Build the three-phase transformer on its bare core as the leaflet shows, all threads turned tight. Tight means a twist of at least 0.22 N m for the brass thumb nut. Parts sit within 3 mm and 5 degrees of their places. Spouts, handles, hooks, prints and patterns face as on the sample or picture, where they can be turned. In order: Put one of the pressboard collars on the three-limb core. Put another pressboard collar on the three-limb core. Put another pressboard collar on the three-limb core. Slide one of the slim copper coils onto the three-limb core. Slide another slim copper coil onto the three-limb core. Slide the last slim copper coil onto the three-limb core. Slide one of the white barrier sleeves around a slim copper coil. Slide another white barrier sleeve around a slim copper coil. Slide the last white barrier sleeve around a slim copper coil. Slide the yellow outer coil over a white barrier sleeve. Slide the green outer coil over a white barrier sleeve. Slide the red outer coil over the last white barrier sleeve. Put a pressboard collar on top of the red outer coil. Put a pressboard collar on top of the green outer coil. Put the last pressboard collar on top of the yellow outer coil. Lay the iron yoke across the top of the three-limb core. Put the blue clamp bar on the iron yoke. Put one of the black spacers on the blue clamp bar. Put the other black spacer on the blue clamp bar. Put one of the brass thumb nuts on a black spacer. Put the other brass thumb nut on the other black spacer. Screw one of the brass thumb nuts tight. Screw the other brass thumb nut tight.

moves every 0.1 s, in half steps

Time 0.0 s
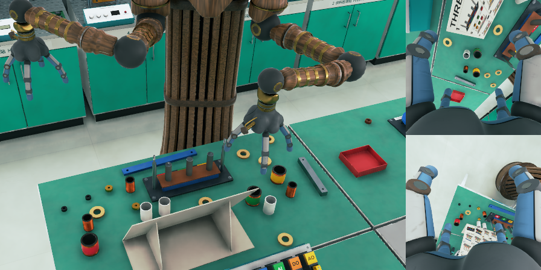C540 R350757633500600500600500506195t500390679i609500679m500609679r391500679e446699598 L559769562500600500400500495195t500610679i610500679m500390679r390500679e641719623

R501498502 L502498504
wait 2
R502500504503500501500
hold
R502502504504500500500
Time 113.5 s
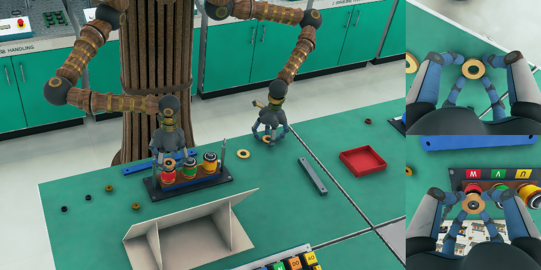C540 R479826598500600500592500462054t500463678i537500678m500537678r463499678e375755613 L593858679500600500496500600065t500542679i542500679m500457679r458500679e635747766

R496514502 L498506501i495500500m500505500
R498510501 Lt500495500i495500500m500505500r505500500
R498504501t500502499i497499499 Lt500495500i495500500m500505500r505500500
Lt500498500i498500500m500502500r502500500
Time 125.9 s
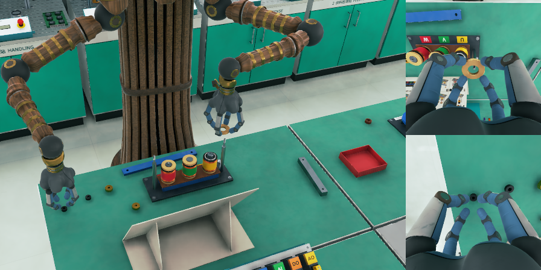C540 R378848562500600500592500462033t500474679i527500679m500527679r474500679e325761651 L531801624500600500538499592053t500536679i537500678m500463679r464500678e616721687

L450528456
L459546466e465540454
L470564476
L480572485
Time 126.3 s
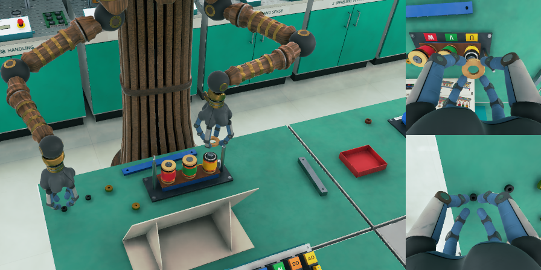C540 R378848562500600500592500462033t500474679i527500679m500527679r474500679e325761651 L522812617500600501538499592053t500536679i537500678m500463679r464500678e608728677

L490564493
L497546499
L502522504
hold
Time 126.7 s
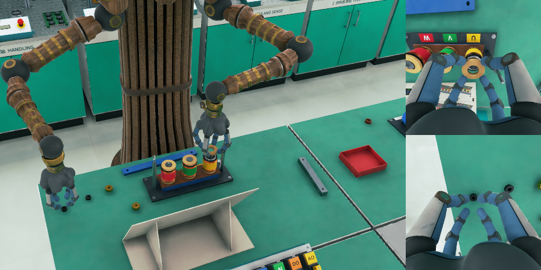C540 R378848562500600500592500462033t500474679i527500679m500527679r474500679e325761651 L521821616500600500538500592053t500536679i537500678m500463679r464500678e606734675

hold
L501498502
L501502502
L503512501
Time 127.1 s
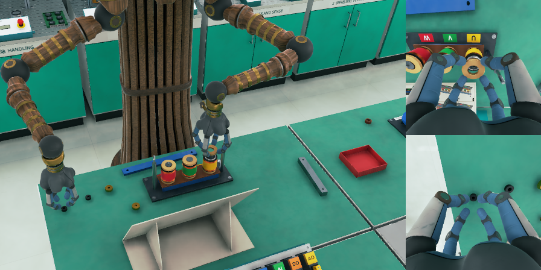C540 R378848562500600500592500462033t500474679i527500679m500527679r474500679e325761651 L521821616500600500538500592053t500536679i537500678m500463679r464500678e606734675

L503520501
L503522501
L502518504
L502516504
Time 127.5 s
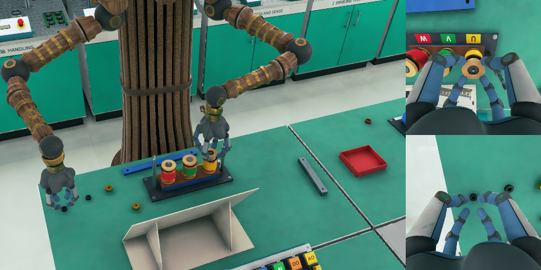C540 R378848562500600500592500462033t500474679i527500679m500527679r474500679e325761651 L521826616500600500538500592053t500536679i537500678m500463679r464500678e606736675

L502514504
L501508502
L501502502
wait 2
Lt500498500i499500500m500502500r501500500
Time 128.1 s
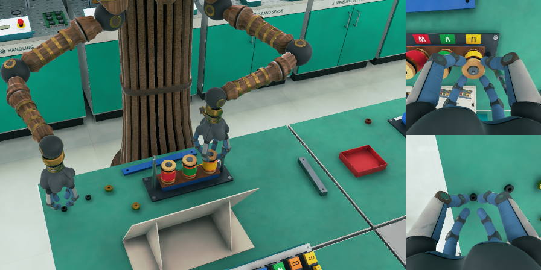C540 R378848562500600500592500462033t500474679i527500679m500527679r474500679e325761651 L521827616500600500538500592054t500537679i537500679m500463679r463500679e605737675

Lt500499500i499500500m500501500r501500500
Lt500501500i501500500m500499500r499500500
Lt500502500i502500500m500498500r498500500
Lt500503500i503500500m500498500r497500500
Lt500503500i503500500m500497500r497500500
Lt500508500i507500500m500493500r493500500
Lm500493500
Lr495500500
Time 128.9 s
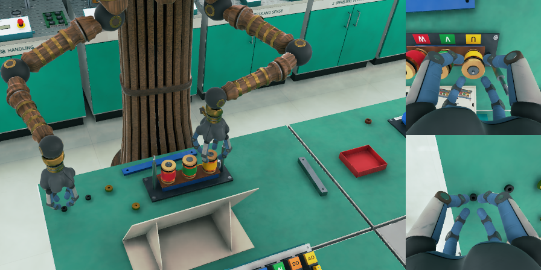C540 R378848562500600500592500462033t500474679i527500679m500527679r474500679e325761651 L521828616500600500538500592067t500544679i543500679m500457679r457500679e605737675

hold
L501488502i501500500
L501468502
L502452504500492500500
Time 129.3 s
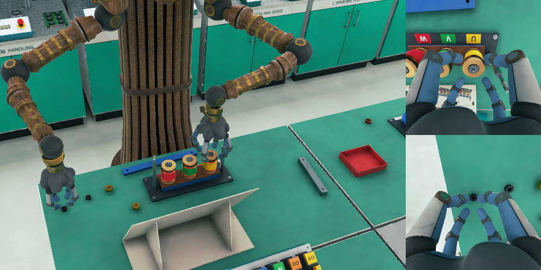C540 R378848562500600500592500462033t500474679i527500679m500527679r474500679e325761651 L521825615500600500538500592073t500546679i546500679m500454679r454500679e606736675

L504446505500478500500
L506446504500470500500t500498500i499500500m500502500r501500500e503484503
L510448502500466500500t500496499i495500499m500505499r504500499
L512454501500466500500t500498500i498500500m500503500r502500500
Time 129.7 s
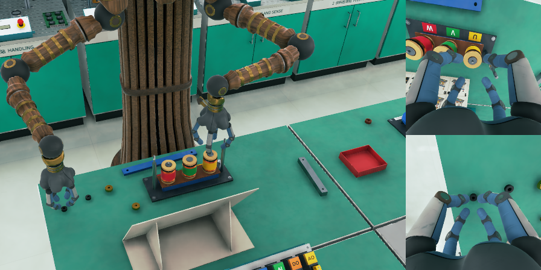C540 R378848562500600500592500462033t500474679i527500679m500527679r474500679e325760651 L522813616500600499519500598069t500545679i545500679m500456679r455500678e607731676

L514460503501466502500t500498499i498500499m500503499r503500499
L519466503501466502500t500497499i497500499m500504499r503500499
L523472503500466500500t500499500i499500500m500501500r501500500
L523476503500466500500t500498500i497500500m500503499r502500500
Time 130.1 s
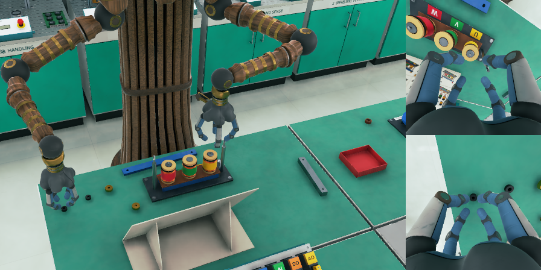C540 R378848562500600500592500462033t500474679i527500679m500527679r474500679e325761651 L526806616500600500492500600063t500542678i542500678m500459678r458500678e610727679

L526480504500464500500t500501501i501500501m500498501r499500501
L530486504500464500500
L532490503500464500500
L537494504500466500500
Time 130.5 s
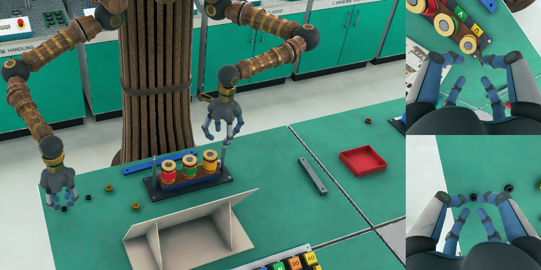C540 R378848562500600500592500462033t500474679i527500679m500527679r474500679e325761651 L532802616500600500465500594065t500542679i542500679m500458679r458500678e613724683

L538498503500466500500
L539502505500466500500
L541504504500466500500
L543508503500466500500
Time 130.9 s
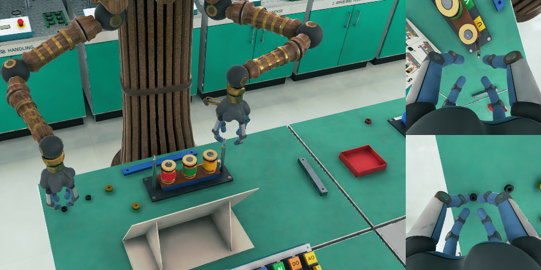C540 R378848562500600500592500462033t500474679i527500679m500527679r474500679e325761651 L539803616500600500445500584065t500542679i542500679m500458679r458500679e617724688

L545512504500464500500
L548516505500464500500
L550518504500466500500
L550520504500466500500
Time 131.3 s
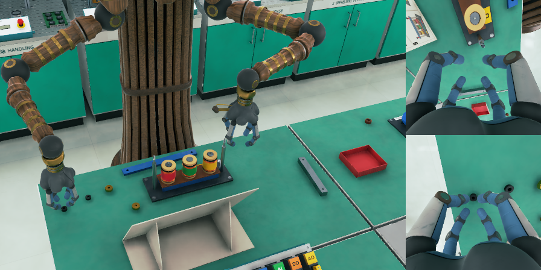C540 R378848562500600500592500462033t500474679i527500679m500527679r474500679e325761651 L550806616500600500423500563065t500542679i542500679m500458679r458500679e621726694

L553522505500464500500
L554524505500466500500
L556526504500466500500e513526525
L556528504500464500500
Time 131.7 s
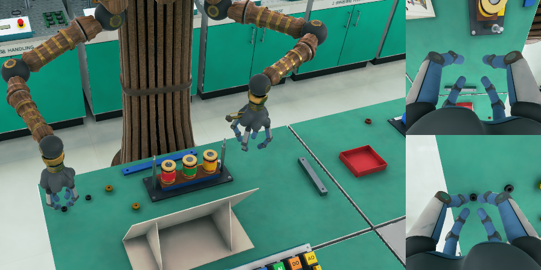C540 R378848562500600500592500462033t500474679i527500679m500527679r474500679e325761651 L562812617500600500409500541065t500543679i542500679m500458679r458500679e624729700

L557528506499464498500
L558528503497466499500
L561532504498466501500
L562532506500464500500
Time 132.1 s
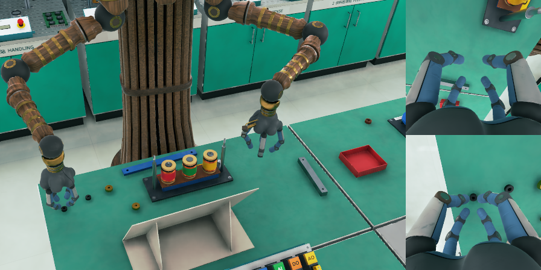C540 R378848562500600500592500462033t500474679i527500679m500527679r474500679e325761651 L575819617500600500401500515065t500543679i542500679m500458679r458500679e627733707

L562532506500464500500
L561532504500464500500
L563532503499464498500
L563530503499466498500
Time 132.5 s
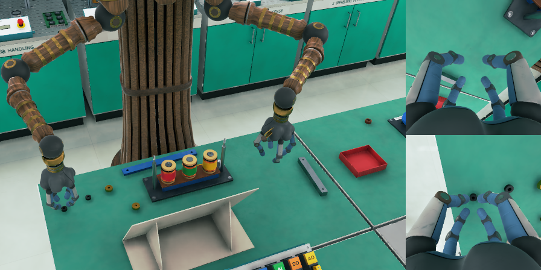C540 R378848562500600500592500462033t500474679i527500679m500527679r474500679e325761651 L588826618500600500401500487065t500543679i542500679m500458679r458500679e630737712

L563530505499466498500
L563530505500464500500
L562530506498464501500
L563528505497464499500e501526513
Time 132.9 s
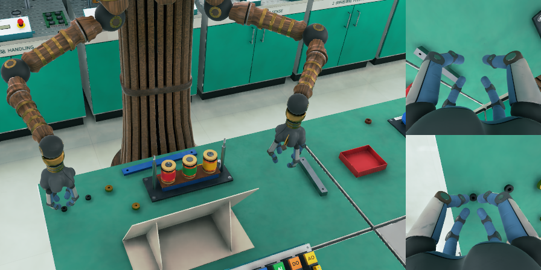C540 R378848562500600500592500462033t500474679i527500679m500527679r474500679e325761651 L600832618499600501407500464065t500543679i542500679m500458679r458500679e631741717

L563526503499464498500e500524509
L561524504500466500500e499522507
L561522504499466498500
L561518504499464498500
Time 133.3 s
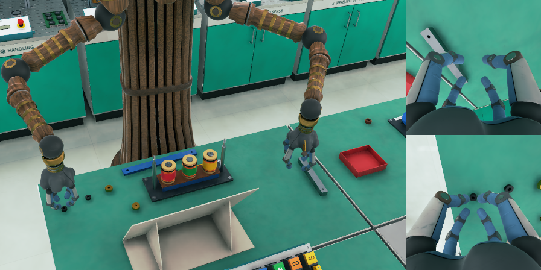C540 R378848562500600500592500462033t500474679i527500679m500527679r474500679e325761651 L615839619500600500422500437065t500543679i542500679m500458679r458500679e631746720

L559516505499464498500
L559514505499466498500
L558510503500466500500
L554508503500468500500
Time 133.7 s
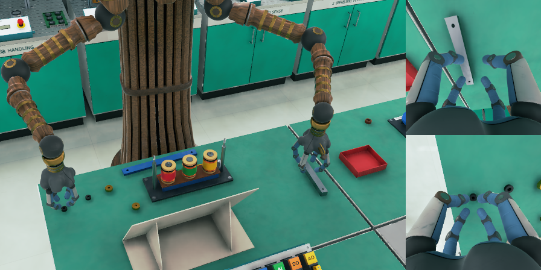C540 R378848562500600500592500462033t500474679i527500679m500527679r474500679e325761651 L627842619500600500439500421065t500543679i542500679m500458679r458500679e631748721

L543504503499472498500
L528502503499480498500
hold
L501498502
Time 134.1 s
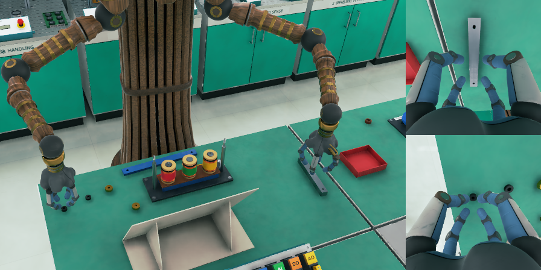C540 R378848562500600500592500462033t500474679i527500679m500527679r474500679e325761651 L635843619500600500455500411065t500543679i542500679m500458679r458500679e631748721

hold
hold
hold
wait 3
L498520501
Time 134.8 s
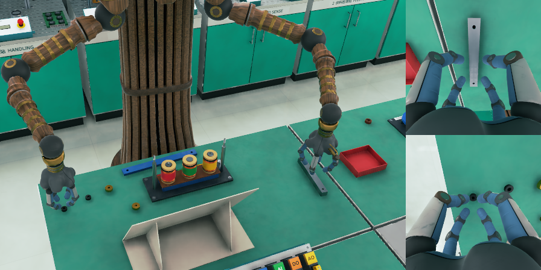C540 R378848562500600500592500462033t500474679i527500679m500527679r474500679e325761651 L635843619500600500454500411065t500543679i542500679m500458679r458500679e631748721

L496540502
L496552502
L501548502t500497500i498500500m500503500r502500500
L502542504t500491500i492500500m500509500r508500500
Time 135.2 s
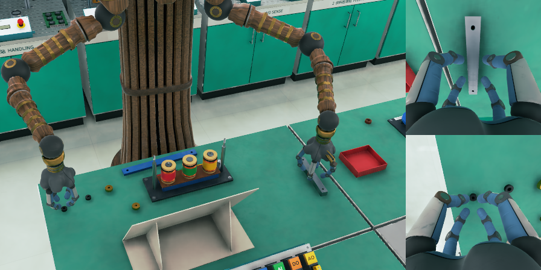C540 R378848562500600500592500462033t500474679i527500679m500527679r474500679e325761651 L635852619500600500454500411065t500542679i542500679m500458679r458500679e629754720

L501528502t500488500i489500500m500512500r511500500
L498514501t500488500i488500500m500513500r512500500
L499504503t500488500i488500500m500513500r512500500
Lt500498499i499500499m500503498r502500499
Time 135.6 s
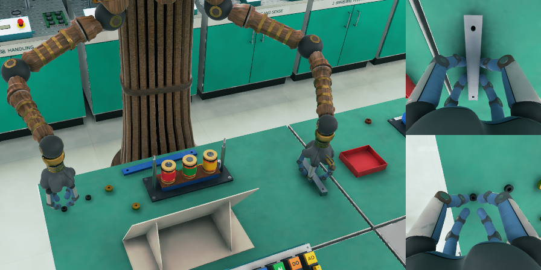C540 R378848562500600500592500462033t500474679i527500679m500527679r474500679e325761651 L635857619500600500454500411043t500531681i533500680m501468681r468500680e629756719

Lt500490494i486500492m499516491r512500493
Lt500481488i473500484m499529483r525500485
Lt500474485i465500479m499536478r533499480
L499496503500502500500t500476486i467501481r531499482
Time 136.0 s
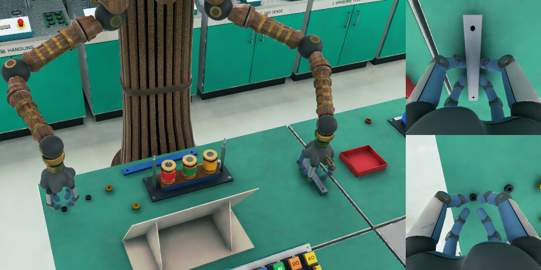C540 R378848562500600500592500462033t500474679i527500679m500527679r474500679e325761651 L635858619500600500454500411039t500529678i530499678m501470678r471501677e629756719

L496482500500510500500t500477487i468502481
L489466496500518500500i468503481r529497482
L473448488498526501500
L454434479498532501500e499480483
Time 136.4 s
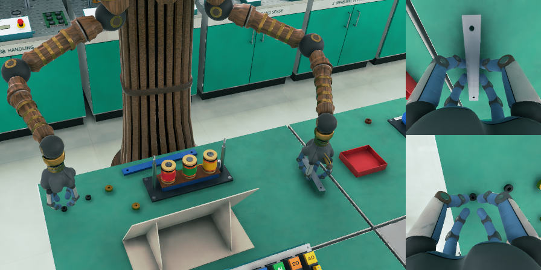C540 R379848562500600500592500462033t500474679i527500679m500527679r474500679e325761651 L632853618500600500443500418038t500529678i530498677m501471678r472501677e629753719

L434436470500534500500e493480470
L419444465500534500500e490476456
L411450461500532500500i468505481r529496483e485474446
L409452461500530500500
